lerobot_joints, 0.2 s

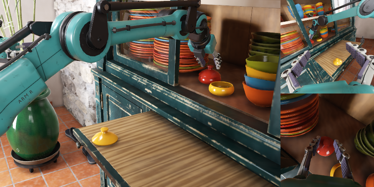R joints -17 64 90 11 43 165, 913 124 190, 66 34 -67, 45 -89 0, 48. L joints 66 -4 145 86 105 88, 336 254 274, 77 -63 -7, -64 -77 -1, 116. Torso joints 87. Camera 130 -671 457, 48 81 -34, 86 -51 0
{"right_j1.pos": -16.8, "right_j2.pos": 63.8, "right_j3.pos": 90.3, "right_j4.pos": 11.0, "right_j5.pos": 43.0, "right_j6.pos": 165.0, "right_grip.pos": 42, "left_j1.pos": 65.7, "left_j2.pos": -4.2, "left_j3.pos": 145.5, "left_j4.pos": 85.9, "left_j5.pos": 105.2, "left_j6.pos": 88.2, "left_grip.pos": 100, "t1.pos": 86.8}

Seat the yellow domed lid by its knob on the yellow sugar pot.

{"right_j1.pos": -16.8, "right_j2.pos": 61.7, "right_j3.pos": 91.4, "right_j4.pos": 11.0, "right_j5.pos": 43.0, "right_j6.pos": 164.9, "right_grip.pos": 42, "left_j1.pos": 65.7, "left_j2.pos": -4.2, "left_j3.pos": 145.5, "left_j4.pos": 85.9, "left_j5.pos": 105.2, "left_j6.pos": 88.2, "left_grip.pos": 100, "t1.pos": 86.8}
